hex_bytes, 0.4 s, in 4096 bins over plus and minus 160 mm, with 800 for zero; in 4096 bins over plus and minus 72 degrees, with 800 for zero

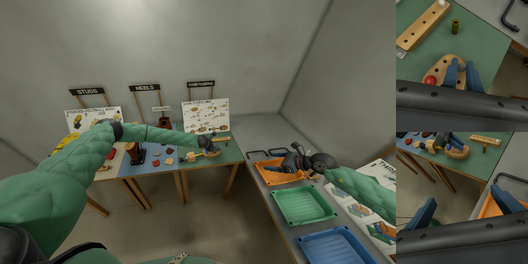R 385 586 422, -56 64 52, 68 0 73, 104. L 149 754 666, 61 70 37, 51 0 -86, 17. Base. Camera 825, 0 66 75, 100 0 0

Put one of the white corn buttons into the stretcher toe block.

8057FA7FF8008008000E17748028837F88077FAFFF800800800
